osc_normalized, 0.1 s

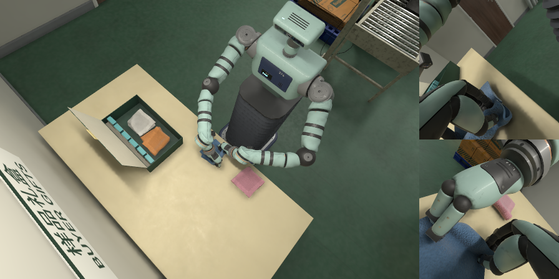R 561 55 21, 0 -7 -100, -1 100 -7, 9, tips 13 31 103, 18 51 105, 3 53 104. L 481 49 22, 0 -8 -100, 0 100 -8, 6, tips 12 -34 102, 16 -51 104, 3 -54 104. Base. Camera 950 259 1257, -34 -23 -91, -69 72 7

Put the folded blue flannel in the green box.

[0.000, 0.000, 0.000, 0.000, 0.000, 0.000, 1.00, 0.000, 0.000, 0.000, 0.000, 0.000, 0.000, -0.003, -0.007, 0.002, 0.000, 0.000, 0.000, 0.000, 0.000, 0.000, 1.00, 0.000, 0.000, 0.000, 0.000, 0.007, 0.005, 0.000, 0.000, 0.000, 0.000, 0.000, 0.000]
